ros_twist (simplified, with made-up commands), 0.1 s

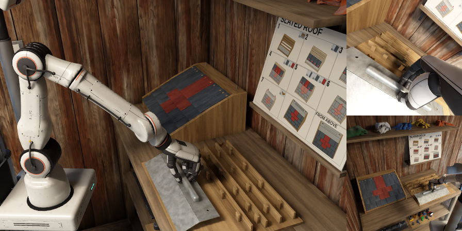R 563 79 69, 0 0 -100, 92 39 0, 16, tips 22 46 176, 34 84 178, 8 84 178, -14 57 85, -30 57 77. Base. Camera 647 -1070 928, -9 88 -46, 100 8 -4

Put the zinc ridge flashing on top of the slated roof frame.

twist: {linear: {x: 0.005, y: 0.005, z: 0.030}, angular: {x: 0.00, y: 0.00, z: 0.00}}
gripper: {position: 0.001}
thumb: {thumb_x: 0.000, thumb_y: 0.000, thumb_z: 0.000}
index: {index_x: 0.000, index_y: 0.000, index_z: 0.000}
middle: {middle_x: 0.000, middle_y: 0.000, middle_z: 0.000}
ring: {ring_x: 0.000, ring_y: 0.000, ring_z: 0.000}
little: {little_x: 0.000, little_y: 0.000, little_z: 0.000}
cmd_vel: {linear: {x: 0.000, y: 0.000}, angular: {z: 0.00}}
